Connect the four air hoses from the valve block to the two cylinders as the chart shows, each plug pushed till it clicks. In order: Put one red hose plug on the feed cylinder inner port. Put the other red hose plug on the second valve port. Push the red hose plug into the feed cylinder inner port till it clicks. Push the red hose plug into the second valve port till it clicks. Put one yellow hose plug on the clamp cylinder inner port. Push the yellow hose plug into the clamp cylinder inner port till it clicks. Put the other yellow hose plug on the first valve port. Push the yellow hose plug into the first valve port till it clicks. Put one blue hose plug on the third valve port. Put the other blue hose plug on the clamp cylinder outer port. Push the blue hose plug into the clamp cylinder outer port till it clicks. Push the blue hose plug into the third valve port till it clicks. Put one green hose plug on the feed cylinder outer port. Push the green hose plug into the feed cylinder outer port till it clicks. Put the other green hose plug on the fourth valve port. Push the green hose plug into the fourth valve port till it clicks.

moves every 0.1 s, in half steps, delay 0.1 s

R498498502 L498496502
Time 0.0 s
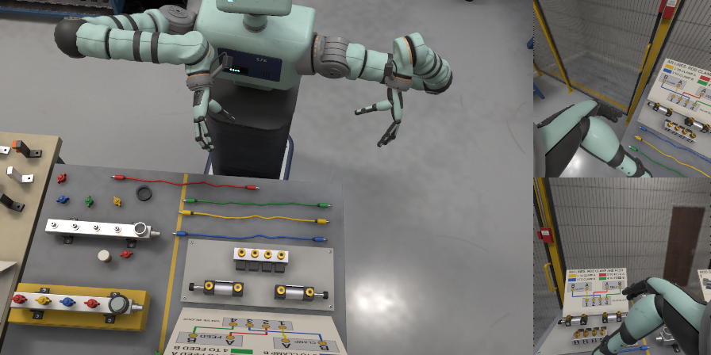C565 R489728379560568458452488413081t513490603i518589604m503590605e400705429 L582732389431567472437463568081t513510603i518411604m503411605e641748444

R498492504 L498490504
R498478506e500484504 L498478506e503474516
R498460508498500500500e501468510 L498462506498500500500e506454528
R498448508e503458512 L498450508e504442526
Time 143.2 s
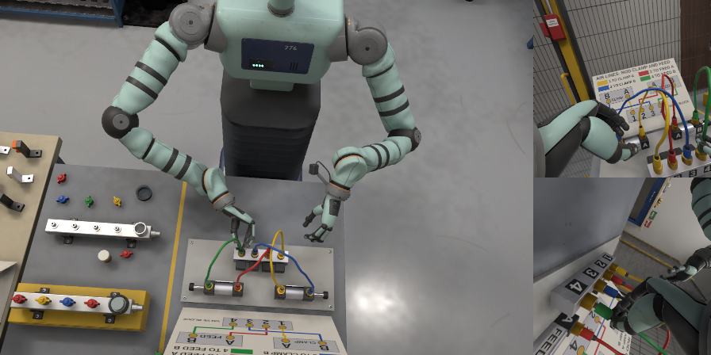C565 R503794328499531405599488495002t509529605i518543606m504545607e423742393 L546768332445581478484517597021t512478605i518444605m503443605e619769405

hold
hold
R492506497
R492500497t504507498i499499499m500498497
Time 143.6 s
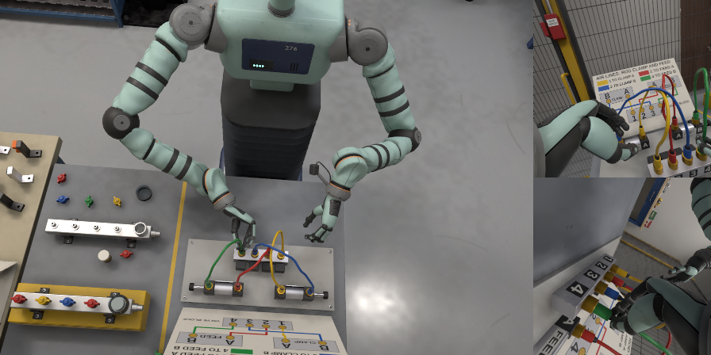C565 R504794328499532405599488495002t509529605i518542605m503544607e423742393 L546768332445581478484517597021t512478605i518444605m503443605e619769405

R494498498t504500499i500509501m500506498
R494496498t503494499i500514501m500511498
R494494504i500512499m500511498
R497492512t501493500i500513497
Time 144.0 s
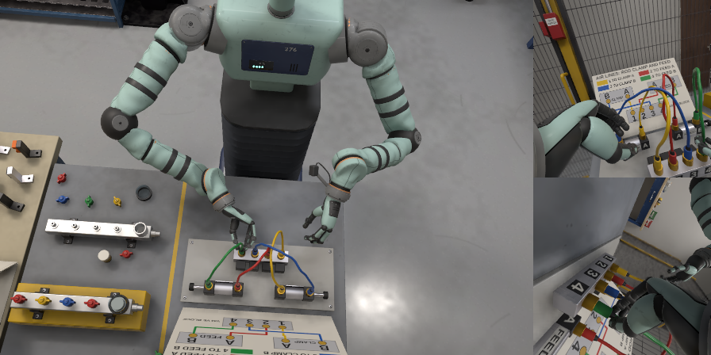C565 R503794327498533406599489494014t512525604i518551607m503553605e422741393 L545768331445581478485516597021t512478605i518444605m503443605e619769404

R502486526t501497500i500507498m500503500
R503480538i500503500
R503478546i500499501
R501478546e485490507
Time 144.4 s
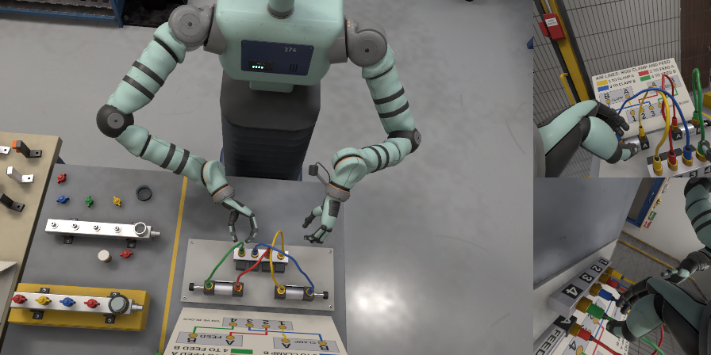C565 R503791335498533406599489494022t513522604i518558605m503556605e419740395 L545768332445581478485517597021t512478605i518444605m503443605e620769405

R500484530e492490503
Ri500499500
R500498502
hold
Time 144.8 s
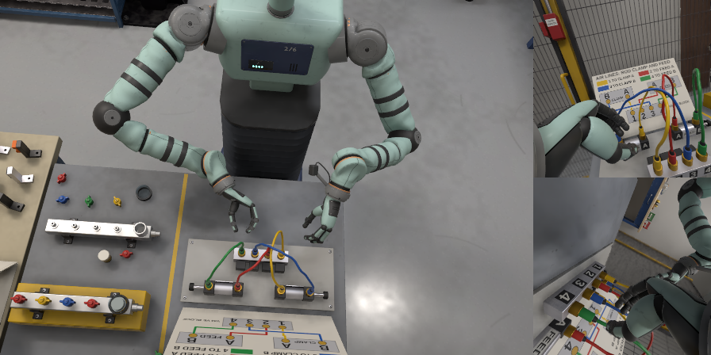C565 R503789339498533405599489494022t513522604i518556605m503556605e418739396 L545768331445581478485516597021t512478605i518444605m503443605e619769405

hold
hold
R494496506505504492500t500494500i500506500m500506500
R487494509511510483500t500488500i500512500m500512500
R481492513516514477500t500484500i500516500m500516500
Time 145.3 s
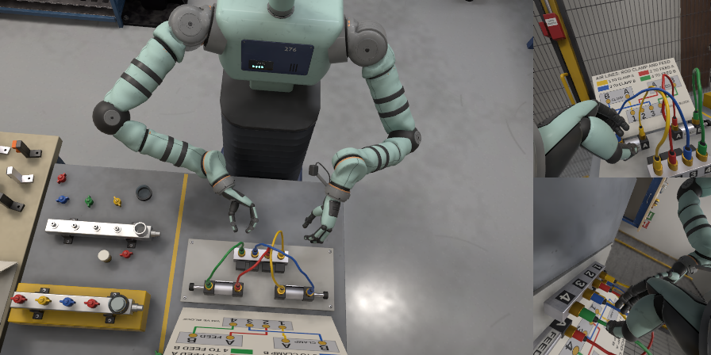C565 R502789339498535407598485492026t513520604i518559605m503559605e416740397 L545768331445581478485516597021t512478605i518444605m503443605e619769405

R479492515518516475500
R479492515518516473500
R479492515518516471500
R477492512518518473500e482506521
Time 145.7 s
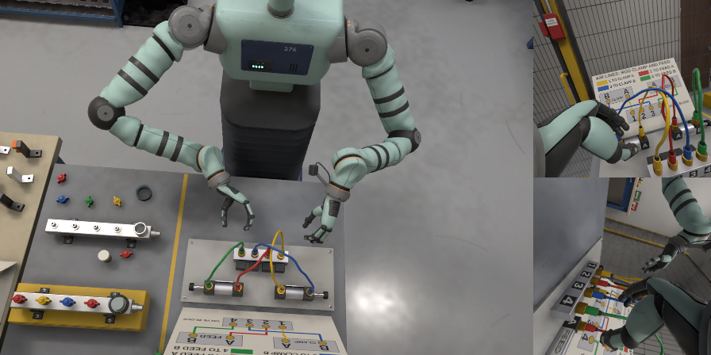C565 R497788342495549413592468477054t513506604i518573605m503573605e412743403 L545768331445581478485516597021t512478605i518444605m503443605e620769405

R477492512518518473500e485504519
R479492515518516473500e484506521
R477492514518516473500e482506523
R477494514518516473500e482504523
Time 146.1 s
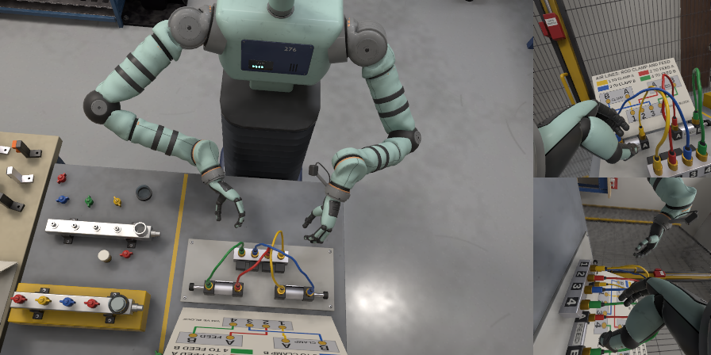C565 R492787345496563422580455460055t513506604i518573605m503573605e408743408 L545768331445581478485516597021t512478605i518444605m503443605e619770405

R477494512518518473500e484502523
R477492512518518473500e484502523
R477492514518516473500e484500523
R477494514518516473500e484500523
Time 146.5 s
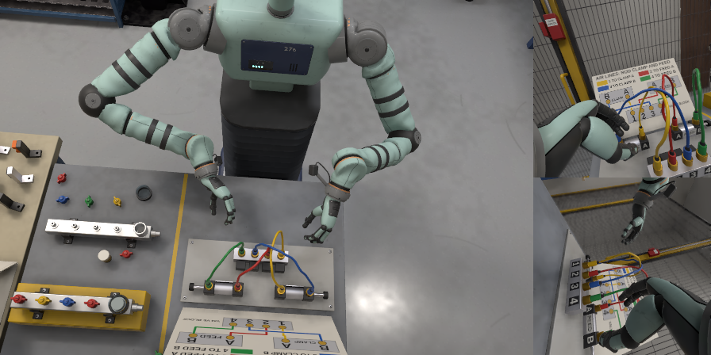C565 R487787348501574432563447443055t513506604i518573605m503573605e404743413 L545768331445581478485516597021t512478605i518444605m503443605e619770405

R477492512518516471500e484498525
R477492512518516473500e486496523
R477494514518518473500e486494521
R477494514518518473500
